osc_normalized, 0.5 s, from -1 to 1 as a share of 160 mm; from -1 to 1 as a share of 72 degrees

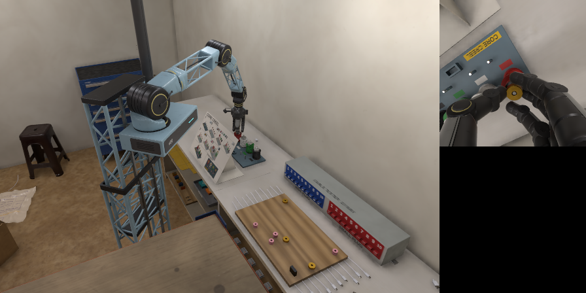R 210 795 107, -1 -1 -100, -19 98 -1, 24, tips 0 -22 175, 30 3 175, 0 25 178, -30 -2 175. Base. Camera 759 -1016 1156, -30 79 -53, 94 34 -2

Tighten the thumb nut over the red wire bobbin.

[-0.005, -0.012, -0.005, -0.008, -0.002, -0.706, 0.90, 0.000, 0.047, -0.028, 0.000, -0.029, -0.017, 0.000, -0.040, -0.017, 0.000, -0.029, -0.016, 0.000, 0.000, 0.000]
